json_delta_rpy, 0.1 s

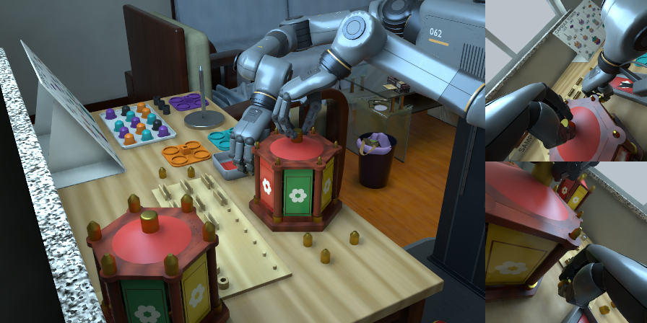R 609 -127 58, 7 3 -100, 92 40 8, 6, tips 16 36 123, 25 59 125, 6 59 125, -13 52 121. L 571 -10 192, 6 0 -100, -89 46 -5, 14, tips 16 -30 123, 24 -57 123, 6 -65 125, -13 -56 121. Base. Camera 1121 754 627, -42 -77 -48, -87 50 -3

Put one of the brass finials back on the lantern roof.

{"right": {"position": {"x": 0.0, "y": -0.1, "z": 16.1}, "grip": 0.00, "index": {"index_x": 0.0, "index_y": -1.0, "index_z": -0.9}}, "left": {"grip": 0.17, "thumb": {"thumb_x": -0.2, "thumb_y": 2.0, "thumb_z": 0.3}, "index": {"index_x": 0.1, "index_y": -2.3, "index_z": 0.1}, "middle": {"middle_x": 0.0, "middle_y": -1.3, "middle_z": 0.1}}}
